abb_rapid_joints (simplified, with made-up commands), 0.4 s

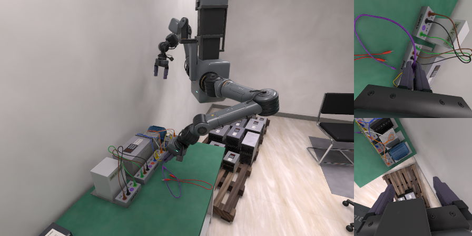R joints -1 141 46 139 -53 48 146, 312 -185 482, 18 5 -98, 61 -79 7, 94. L joints 79 114 -100 127 -33 3 -11, 362 455 204, 56 -29 -77, 74 -25 63, 10. Torso joints 514. Base. Camera 417 1217 817, -14 -88 -45, -99 17 -2
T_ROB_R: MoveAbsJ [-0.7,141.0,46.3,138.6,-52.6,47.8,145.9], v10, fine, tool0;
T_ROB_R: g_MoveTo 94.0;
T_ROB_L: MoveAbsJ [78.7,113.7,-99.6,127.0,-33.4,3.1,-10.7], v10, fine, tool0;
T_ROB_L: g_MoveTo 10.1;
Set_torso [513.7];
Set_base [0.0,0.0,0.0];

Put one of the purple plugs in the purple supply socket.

T_ROB_R: MoveAbsJ [-0.5,141.1,46.3,138.4,-52.8,48.1,145.7], v10, fine, tool0;
T_ROB_L: MoveAbsJ [78.2,109.4,-106.4,107.1,-13.7,20.1,-52.2], v300, fine, tool0;
T_ROB_L: g_MoveTo 0.4;
Set_torso [512.1];
